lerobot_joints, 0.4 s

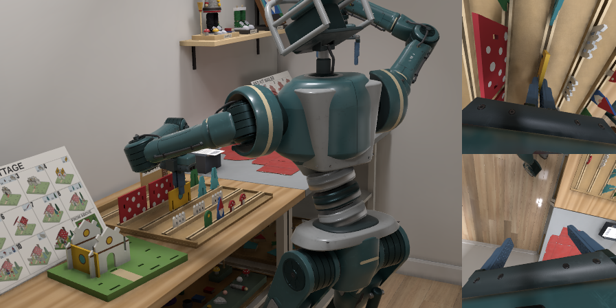R joints 149 59 -112 98 -57 115 -105, 361 -328 1257, 0 -1 -100, 58 82 0, 110. L joints 65 40 -71 91 -109 92 -15, 499 210 879, 1 -1 -100, -88 -48 0, 5. Torso joints 406. Base. Camera -1243 1032 1510, 83 -49 -26, -51 -86 -3
{"right_j1.pos": 148.9, "right_j2.pos": 59.3, "right_j3.pos": -111.9, "right_j4.pos": 97.6, "right_j5.pos": -57.0, "right_j6.pos": 115.4, "right_j7.pos": -104.8, "right_grip.pos": 100, "left_j1.pos": 64.8, "left_j2.pos": 40.5, "left_j3.pos": -70.7, "left_j4.pos": 90.6, "left_j5.pos": -108.8, "left_j6.pos": 91.9, "left_j7.pos": -14.7, "left_grip.pos": 5, "t1.pos": 406.2, "forward.pos": 0.0, "left.pos": 0.0, "turn_left.pos": 0.0}

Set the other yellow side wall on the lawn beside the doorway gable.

{"right_j1.pos": 148.9, "right_j2.pos": 59.3, "right_j3.pos": -111.9, "right_j4.pos": 97.6, "right_j5.pos": -57.0, "right_j6.pos": 115.4, "right_j7.pos": -104.8, "right_grip.pos": 100, "left_j1.pos": 64.5, "left_j2.pos": 52.5, "left_j3.pos": -66.5, "left_j4.pos": 102.5, "left_j5.pos": -104.5, "left_j6.pos": 95.5, "left_j7.pos": -3.3, "left_grip.pos": 0, "t1.pos": 406.2, "forward.pos": -0.1, "left.pos": 0.0, "turn_left.pos": 0.0}
